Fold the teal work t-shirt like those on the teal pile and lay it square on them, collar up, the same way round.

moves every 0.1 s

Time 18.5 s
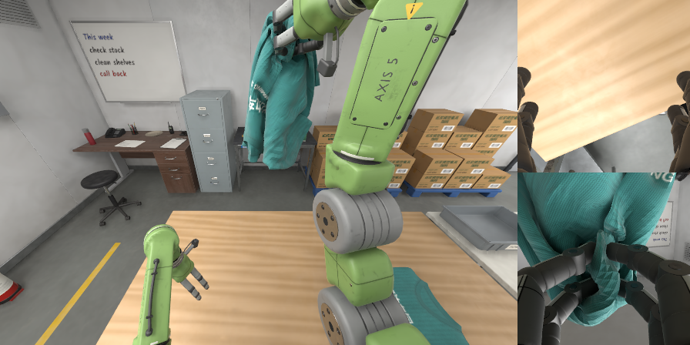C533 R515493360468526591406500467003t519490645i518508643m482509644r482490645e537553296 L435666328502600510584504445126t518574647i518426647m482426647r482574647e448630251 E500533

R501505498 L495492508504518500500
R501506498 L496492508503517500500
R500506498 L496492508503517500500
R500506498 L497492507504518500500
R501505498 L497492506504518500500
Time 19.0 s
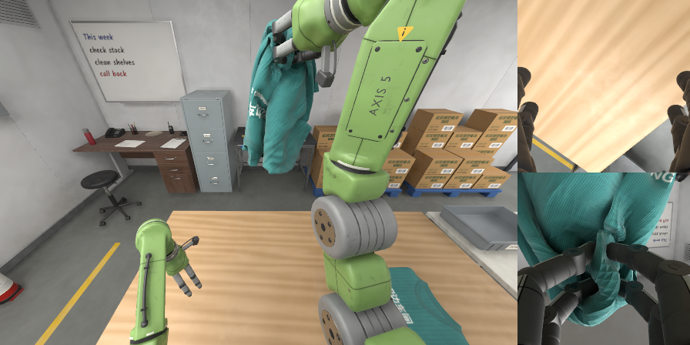C533 R515497360468526591406500467003t519490645i518508643m482509644r482490645e536557296 L433662333506599515560508421126t518574647i518426647m482426647r482574647e446631255 E500533

R501506498 L498492506504518501500e497494505
R501506498 L499491505504518501500
R501506498 L499491504504518500500
R501507498 L500491505505517501500
R500507498 L500491505507516502500
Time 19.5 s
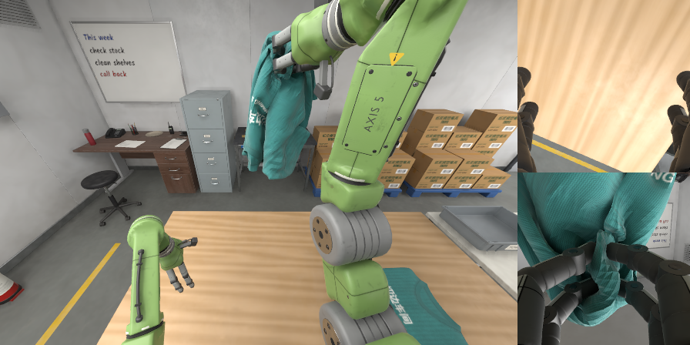C533 R515502360468526591406500467003t519490645i518508643m482509644r482490645e537562297 L432658337511597520530516406126t518574647i518426647m482426647r482574647e445630257 E500533

R500507498 L501490504508516501500
R501506498 L500489504508516501500
R501507498 L500489504508517501500
R501507498 L501489504508517501500
R501508499 L501489504508516502500
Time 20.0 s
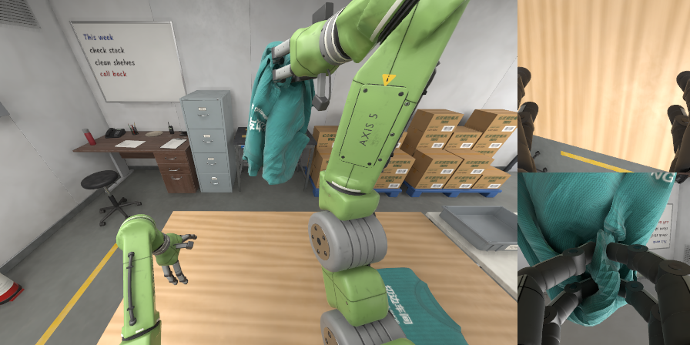C533 R515506360468526591406500467003t519490645i518508643m482509644r482490645e537566297 L432652340517594530499530405126t518574647i518426647m482426647r482574647e444632258 E500533

R501507498 L501489504508516502500
R501508498 L501488504508516501500
R500508498 L501488503507517501500
R500508499 L501488503507517502500
R501507498 L501487504508516501500
